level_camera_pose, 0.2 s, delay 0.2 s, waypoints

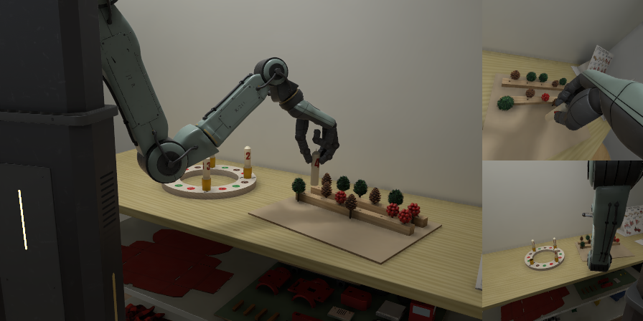R 202 326 1239, 4 100 0, 99 -4 14, 12, tips 20 40 148, 31 70 150, 8 72 150, -13 51 68. Base. Camera 506, 0 26 96, 100 -1 0
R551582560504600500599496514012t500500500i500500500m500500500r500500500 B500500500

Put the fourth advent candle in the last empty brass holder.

R530578575503600501596497529000t502518495i498492497m500491496 B500500499
